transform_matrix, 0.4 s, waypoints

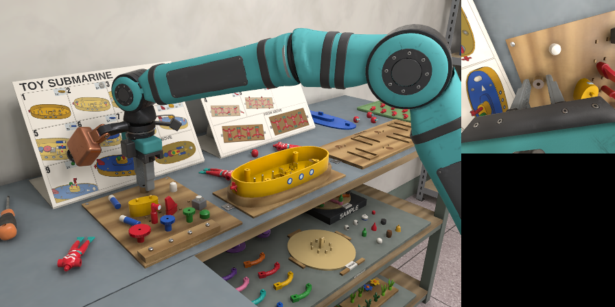R 910 109 24, 0 0 -100, -95 31 0, 32. Base. Camera 255 755 460, 50 -78 -38, -84 -54 -1
matrix: -0.307 -0.952 -0.002 0.910 -0.952 0.307 -0.001 0.109 0.002 0.002 -1.000 0.024; gripper: 0.032
base: 0.000 0.000 0.000

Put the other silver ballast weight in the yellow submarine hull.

matrix: -0.307 -0.952 -0.001 0.910 -0.952 0.307 -0.001 0.109 0.001 0.001 -1.000 0.017
